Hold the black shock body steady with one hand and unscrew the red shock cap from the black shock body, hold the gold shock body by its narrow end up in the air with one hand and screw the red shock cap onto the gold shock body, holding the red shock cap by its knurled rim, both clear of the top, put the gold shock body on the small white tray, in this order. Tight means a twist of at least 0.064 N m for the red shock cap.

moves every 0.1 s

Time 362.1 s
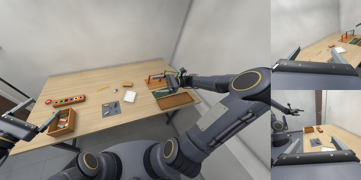C549 R528602350401513496496495600110e583546291 L401586303524510597591534474110e443536215

R500499499500500500460 L500500499500500500460
R499500499499500500460 L502501500499501500460
R497501499497500500460 L504503501497501500460
R493502500494499499500 L509508504494503499500
R490503500491499499460 L515513506491505499500
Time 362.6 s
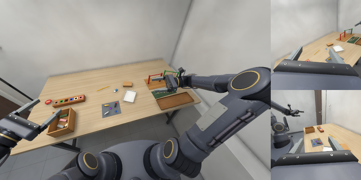C549 R526603350401513495495501600080e583546292 L403588304527515595590531469087e443536215

R486505500487499498460 L521519509487507499460
R483506500484499498460 L524522510484508499460
R481506500482498498465 L527524511483509499460
R480507501481498497500 L529526512482509499471
R481507501482499497500 L529527513482508499500
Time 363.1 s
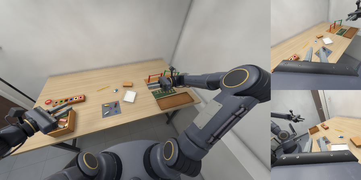C549 R517606351402515488493531595024e581547297 L417601310541540582584517449022e442535217

R480507500481499496500 L530528513482508499500
R481507500481499496500 L531529514482508499500
R481507500482499496500 L532531514482507500500
R481507500482499496500 L533534516482506501500
R481506500483499496500 L533536517482504501500
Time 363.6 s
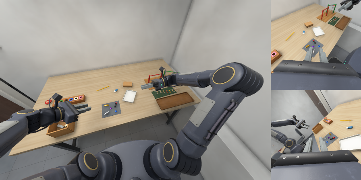C549 R507610351403517480495561579024e577550303 L433617318550563559577498437022e432534225

R481506500482499495500 L535539519483502502500
R481507500482499495500 L534539520486499502500
R481507499482499495500 L531539521490495503500
R481507500482499495500 L528539522493491504500
R481506500482499494500 L525538523497487504500
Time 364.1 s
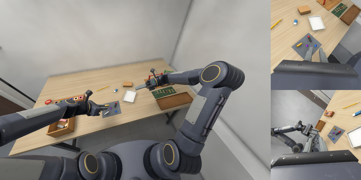C549 R497614351406518472500583555024e572552310 L449638330543576548582489444022e415536245

R481507500483500494500 L520534522501484504500
R482506500483500494500 L513529518504482504500
R482506500483499494500 L507524514506482503500e469528544
R481506500483499493500 L503520512508482502500
R481507500483500493500 L502516512510482501500
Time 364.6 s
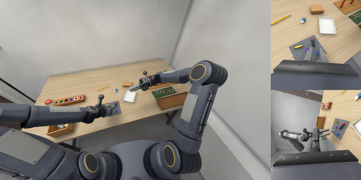C549 R487618352408520465511596527024e566555316 L455651339522573565596497471022e401548269

R482507500484500493500 L501513510510483501500
R485505500487500494500 L500509508509485501500
R489503499490500495500 L500506505506489501500
R494502499493500497500 L499504503504492500500
R497501499 L499502501503496500500
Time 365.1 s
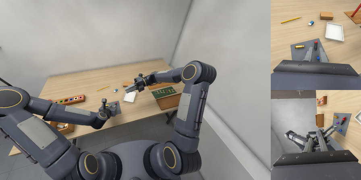C549 R481620352410521461519598508024e560557320 L455656342507565576600499491022e397561288

hold
R500499499500500500500
R500499499
hold
L500501500
L501504502
L501509506
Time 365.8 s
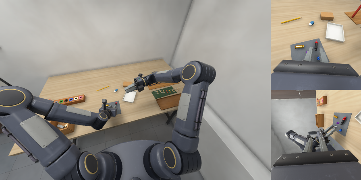C549 R481620352410521461519598508024e560558320 L455656343507564576600500491022e396564290

L502513511
L502515513
L503515512500501500500
L502512510
L501510508
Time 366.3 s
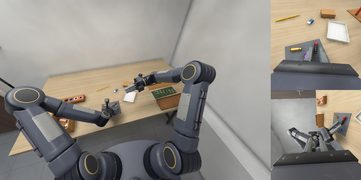C549 R481620352410521461519598508024e560558320 L456664349508564576600500490022e396572297

L501507506
L500503504
L501501502
hold
hold
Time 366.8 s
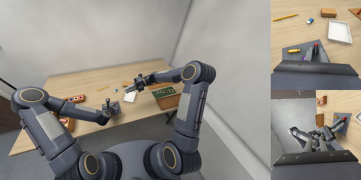C549 R481620352410521461519598508024e560558320 L456666351508564576600500490022e396575299

L500499499
hold
hold
L500498498
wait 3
L500499499500500500478
hold
hold
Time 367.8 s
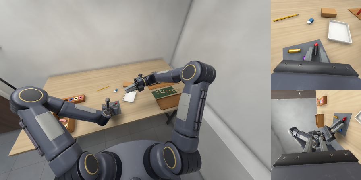C549 R481620352410521461519598508024e560558320 L456666351508564576600500490022e395574299

L501500499
hold
hold
L500499499
L500496499
L500491499
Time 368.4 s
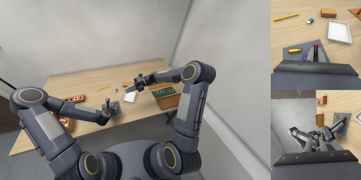C549 R481620352410521461519598508024e560558320 L456665351508564576600500490013e396574299

L501483499500502500500
L502476499501505500500
L502470499502509500500
L503468498503512499500
L504467498503516499500
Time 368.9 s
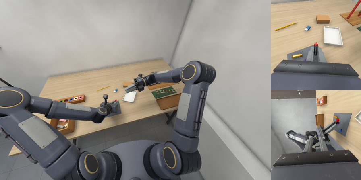C549 R481620352410521461519598508024e560558320 L457653350517562576598500479013e395561286

L505469497503518499500
L505470496504519498500
L505473496504519498500
L505475496504519498500
L505477495503519498500
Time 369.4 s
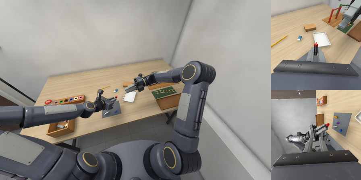C549 R481620352410521461519598508024e560558320 L460639349542557570586500448013e391555267

L504479495503519498500
L504480495503519497500
R500499499499500499500 L505481495503519497500
R500499499496501498500 L505483494503519497500
R500499499493502496500 L505486494502519497500
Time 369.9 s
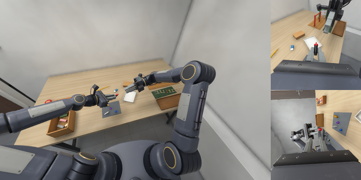C549 R484621351410521462521598505024e562558319 L465630346566552554563500422013e383564259

R499499498490503494500 L505487494502518496500
R497499497488503493500 L507488496502516497500
R496500497488503493500 L509490498502513497500e491518512
R495501497490503494500 L512492500501509498500e496512514
R495501497493502496500 L513494502500506499500e500505514
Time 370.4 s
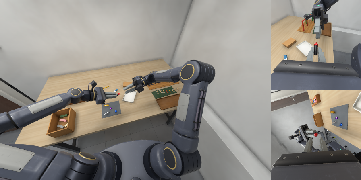C549 R482621350410524462531594485024e560557318 L469624345581547536541500409013e378573263

R495500496 L511495502e503500511
R496500497499500499500 L508497502
hold
L502499500
hold
hold
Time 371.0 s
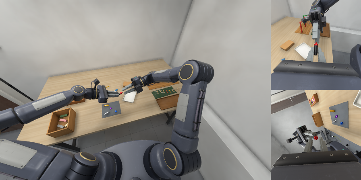C549 R480622350411525462533593482024e559557318 L472623346582547534539500408013e379573266

hold
hold
R501499498
hold
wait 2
R498500498
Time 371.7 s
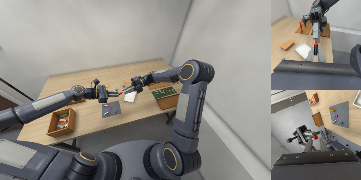C549 R480622349411525462533593482024e559556317 L472623346581547534539500408013e379573266

R496500497
R492501495
R490502495500501501500
R491502495
R495501496
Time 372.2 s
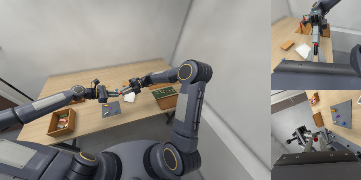C549 R476623348410524463532593482024e558557318 L472623346582547534539500408013e379573266

R498499498
hold
hold
hold
R501499499500500500476
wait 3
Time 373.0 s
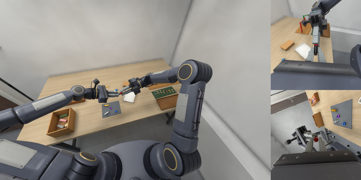C549 R476623347410524463532593482015e558556318 L472623346582547534539500408013e379573266

R500499499
hold
R500499499511497505500
R500499499530492513500
R500499499544488518500
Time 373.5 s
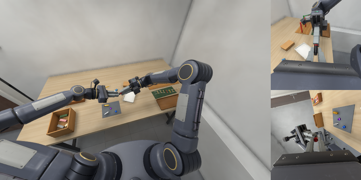C549 R476623347410524463525597501015e559557318 L472623346581547534539500408013e379573266

R501499499549487520500
R500499499550487521500
R500499499551486522500
R500499499550486521500
R500499499550487521500
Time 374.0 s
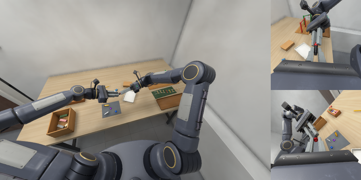C549 R476623347411524462484560578015e564559319 L472623346582547534539500408013e379573266

R500499499550487521500
R500499499550487521500
R500499499549486521500
R500500499549487521500
R500500499550487522500
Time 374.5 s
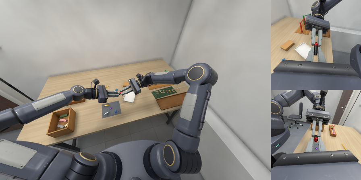C549 R476623347411524462456470585015e570563320 L472623346582547534538500408013e379573266

R501499499551487522500
R501499499550487521500 L501499499
R500499499550487521500
R500499499549487521500
R500499499550486521500
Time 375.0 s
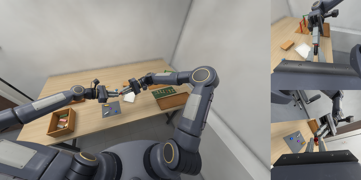C549 R476623347410524463469406514015e577568322 L472623346581547534538500408013e379573266

R500499499551486522500
R500500499550487522500
R500500499549487521500
R501499499550487521500
R500499499551487521500
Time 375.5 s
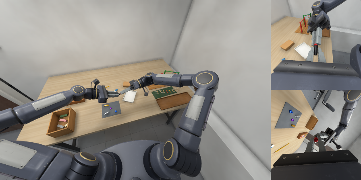C549 R473622348411524462510428431015e581575326 L469622346581547535540500408013e377572265

R500500499551486522500
R500500499551486522500
R500500499551487522500
R500499499551487521500
R500499499550487521500
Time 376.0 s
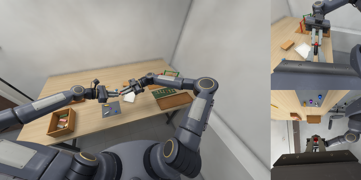C549 R473622348411524462543518412015e588587328 L469622346581547535540500408013e377572265

R500499499549487521500
R500500499550487522500
R500499499551487522500
R500499499549487521500
R500499499539489517500e503532504
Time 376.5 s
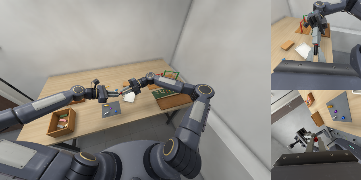C549 R473622348411524462536590474015e592601329 L469622346581547535540500408013e376572265

R499499499519495509500
R499499499506499503500
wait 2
R500499499499500500510
R500499499499500500509
hold
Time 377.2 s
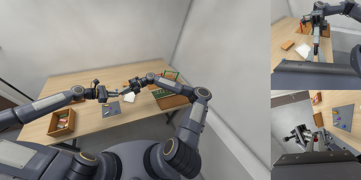C549 R473622348411524462529595492015e592606330 L469622346581547535540500408013e376572266

hold
hold
hold
R500500499489503496500
R500500499470508488500
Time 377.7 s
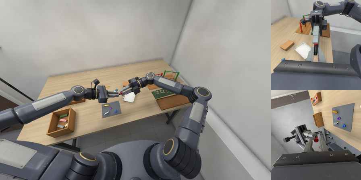C549 R473622348411524462531594487024e592605330 L469623346581547535540500408013e376572266

R500499499456512481500
R500499499452513479500
R501499499450513479500
R501499499451513480500
R501499500451513479500
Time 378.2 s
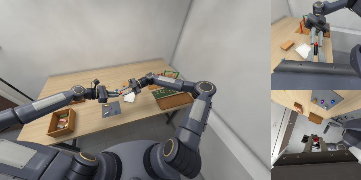C549 R473622348411524462545536418024e590592328 L469623346581547535540500408013e376572266

R500499499450513479500
R500500499449514479500
R500500499451513479500
R501499499450513479500
R501499499451513479500
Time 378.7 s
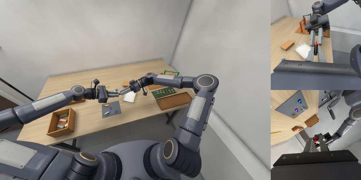C549 R473622348411524462520444420024e584579326 L469622346581547535540500408013e376572266

R501500499450513479500
R500499499451513479500
R500499499451513479500
R500499499450514479500
R500499499449514479500
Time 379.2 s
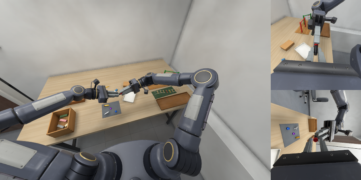C549 R473622348411524462476403495024e576570324 L469622346581547535540500408013e376572266

R500499499451513480500
R500500499450513479500
R501500499450513479500
R501499499449514479500
R501499499451514479500
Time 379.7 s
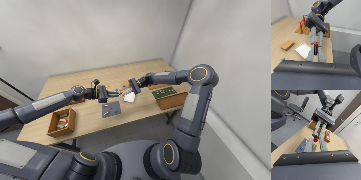C549 R476623347410524463456451575024e572564321 L472623346581547534539500408013e379573266

R500500499450513479500
R500499499451513480500
R500499500449514479500
R501499499449514479500
R501500499451513479500
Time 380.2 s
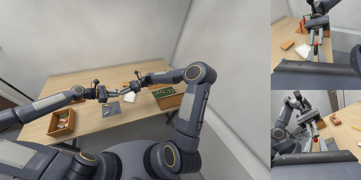C549 R476623348410524463476544586024e566560320 L472623346581547534539500408013e379573266

R500500499450513479500
R500499499451513479500
R500499499450514480500
R501499499449514479500
R501500499449513479500
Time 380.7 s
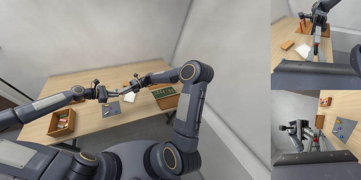C549 R476623347410524463518597518024e560558318 L472623346581547534539500408013e379573266

R501499499462510484500
R500500499479506491500
hold
hold
hold
R501499499501500500476
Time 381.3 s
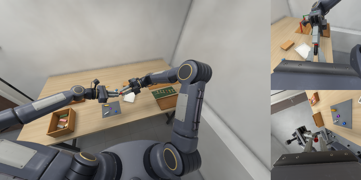C549 R476623347410524463532593481024e558557318 L472623346581547534539500408013e379573266

hold
hold
hold
hold
hold
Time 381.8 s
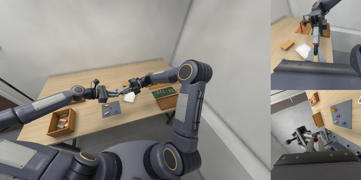C549 R476623347410524463533593482015e558557318 L472623346582547534539500408013e379573266

R500499499511497505500
R500499499529492513500
R501499499544488518500
R501499499549487520500
R501499499551486521500
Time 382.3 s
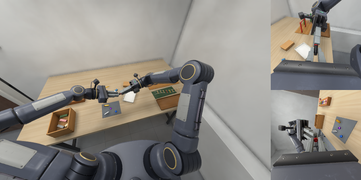C549 R476623347410525463511593536015e561558318 L472623346582547534539500408013e379573266

R500499499551486522500
R500499500549487521500
R500499499550487522500
R501499499551486522500
R501499499550487521500
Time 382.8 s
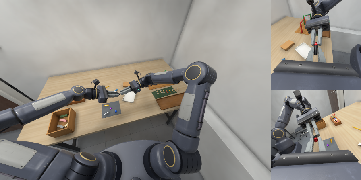C549 R476623347410524463469527591015e567561320 L472623346582547534539500408013e379573266

R500499500551487521500
R500500499549487521500
R500499499550486521500
R501499499550487521500
R500499499550487521500
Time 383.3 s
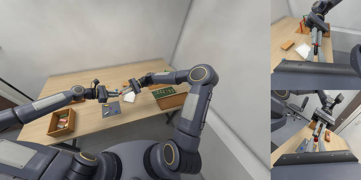C549 R473622348411524462455436563015e570564323 L469622346581547535540500408013e376572266

R500500499550487522500
R500499500550486522500
R500499500551486522500
R500499499551487522500
R500499499550487522500
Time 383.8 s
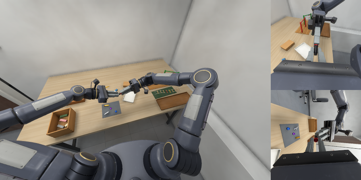C549 R476623347410524462484404477015e580571323 L472623346581547534539500408013e379573266

R500499499551487522500
R500499499549487521500
R500499499551487521500
R500499499551486521500
R500499499551486522500
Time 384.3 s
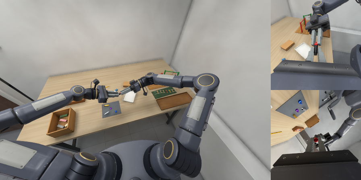C549 R473622348411525462527461412015e584580326 L469622346581547535540500408013e376572265

R500499499549486522500
R500499499549487522500
R500499499550487522500
R500499498550487521500
R500499498550486521500
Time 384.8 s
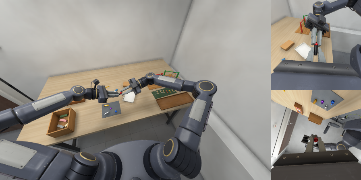C549 R473622348411524462545553428015e590593328 L469622346581547535540500408013e376572265

R500499498550486521500
R500499499550486522500
R500499499539489517500e504532503
R500499499520494509500
R500499499506498503500
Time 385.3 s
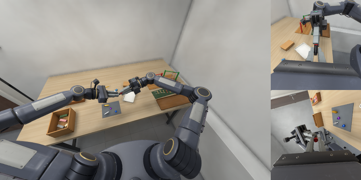C549 R473622348411524462530595491015e592606330 L469622346581547535540500408013e376572265

hold
hold
R500499498500500500510
R500499498500500500509
hold
hold
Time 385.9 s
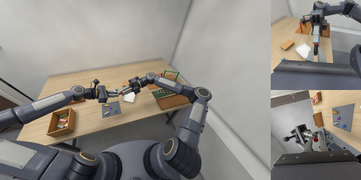C549 R473622348411524462529595492025e592606330 L469622346581547535540500408013e376572266

hold
hold
R500500499489503496500
R500500499470508488500
R500499499456512481500
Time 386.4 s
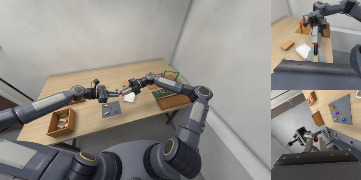C549 R473622348411524461538586465024e592604330 L469622346581547535540500408013e376572266

R500499500451513479500
R501499500450514479500
R501500500451513479500
R500499499450513479500
R500499499451513479500
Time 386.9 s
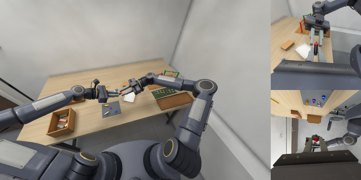C549 R473622348411523462541508409024e589589328 L469622346581547535540500408013e376572266

R501499499450514479500
R501499499451513479500
R500500499450513479500
R500500499451513479500
R500499499450513479500
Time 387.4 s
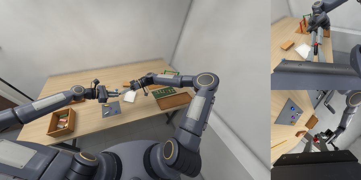C549 R473622348411524462507423436024e583577326 L469622346581547535540500408013e377572266

R500499499450513479500
R500499499450514479500
R501500499450514479500
R501499499450513479500
R501499500449513479500
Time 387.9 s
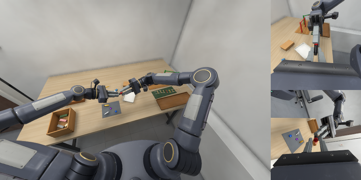C549 R473622348411524462466409522024e575568324 L469622346581547535540500408013e377572266

R500499499450514479500
R500500499451514479500
R500499499450513479500
R500499499449513479500
R501500499451513480500
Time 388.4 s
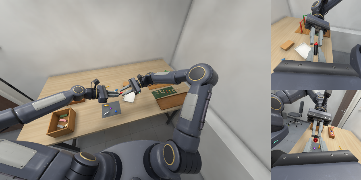C549 R476622347411524462457479588024e571563321 L472623346581547534539500408013e379573266

R501500499451514480500
R501499499451514479500
R500499499450513479500
R500499499450513479500
R500500499450513479500
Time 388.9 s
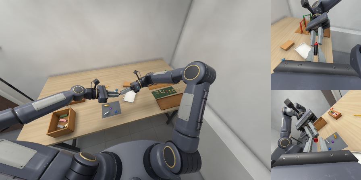C549 R476622348411524462487567573024e565560319 L472623346581547534539500408013e379573266

R500499499450514479500
R500499499449514479500
R501499499451513480500
R501500499450513479500
R501500499461511483500
